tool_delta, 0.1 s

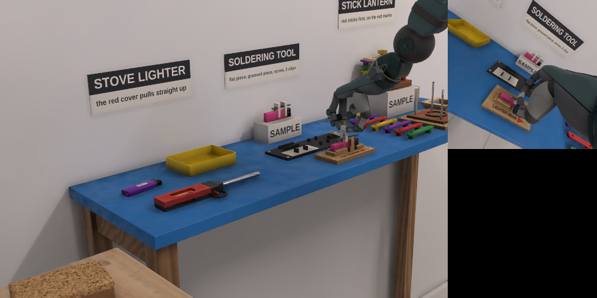R 242 340 1212, -18 98 -4, -58 -7 81, 4, tips 18 33 106, 19 59 108, 6 45 63. Base. Camera 391, -1 29 96, 100 4 0

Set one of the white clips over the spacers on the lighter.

R499499505500500500496t500504497i501494497m500500500 B500500500
